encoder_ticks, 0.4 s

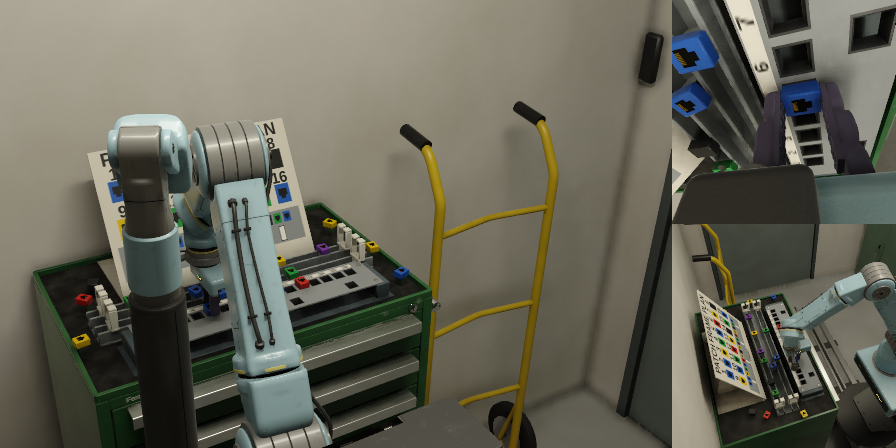R joints 8 26 -3 107 -14 55 65, 525 -81 57, -1 -1 -100, -100 0 1, 25. Torso joints 542. Base. Camera -705 373 886, 77 -45 -46, -50 -87 1
2134,2342,2017,3270,1892,2675,2783,25,542,0,0,2048

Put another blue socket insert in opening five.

2129,2341,2013,3265,1884,2683,2787,40,543,0,0,2048
